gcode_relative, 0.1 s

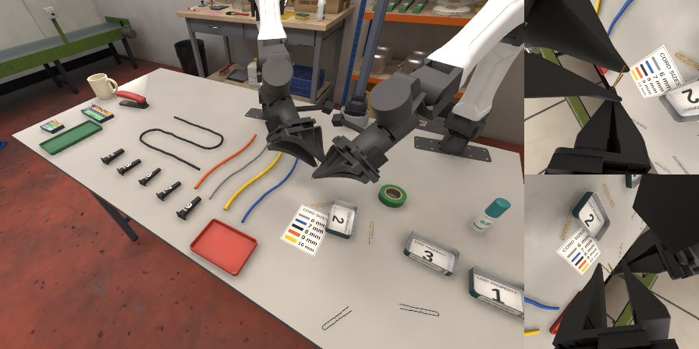R 404 -40 133, 53 59 -61, 13 65 74, 26. L 440 -31 127, 56 -56 -60, -15 65 -74, 0. Camera 817 27 494, -64 -32 -70, -40 91 -6

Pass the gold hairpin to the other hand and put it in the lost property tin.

T1 G91 G1 X0.7 Y0.3 Z0.4
